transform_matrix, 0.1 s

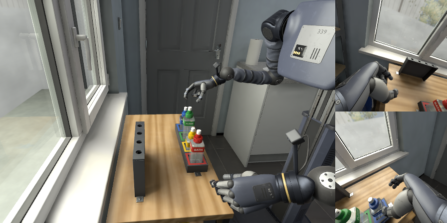R 394 -334 176, 60 41 -69, 54 -84 -3, 60, tips 15 9 124, 24 85 126, 7 85 126, -10 40 66, -21 40 59. L 532 223 178, 16 -80 -57, -98 -19 0, 16, tips 15 -25 124, 15 -69 125, 6 -43 74, -10 -40 66, -22 -39 60. Camera 776 546 556, -25 -86 -44, -97 26 3
right matrix: 0.594 0.539 0.597 0.394 0.351 -0.842 0.410 -0.334 0.723 -0.034 -0.690 0.176; gripper: 0.060; thumb: 0.015 0.009 0.124; index: 0.024 0.085 0.126; middle: 0.007 0.085 0.126; ring: -0.010 0.040 0.066; little: -0.021 0.040 0.059
left matrix: 0.112 -0.981 0.159 0.532 -0.562 -0.194 -0.804 0.223 0.820 0.000 -0.573 0.178; gripper: 0.016; thumb: 0.015 -0.025 0.124; index: 0.015 -0.069 0.125; middle: 0.006 -0.043 0.074; ring: -0.010 -0.040 0.066; little: -0.022 -0.039 0.060

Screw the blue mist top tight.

right matrix: 0.488 0.585 0.648 0.387 0.349 -0.811 0.469 -0.342 0.800 -0.002 -0.600 0.177; thumb: 0.014 0.009 0.124
left matrix: 0.112 -0.981 0.159 0.532 -0.562 -0.195 -0.804 0.223 0.819 0.000 -0.573 0.178; gripper: 0.015; index: 0.015 -0.068 0.125; little: -0.021 -0.039 0.059
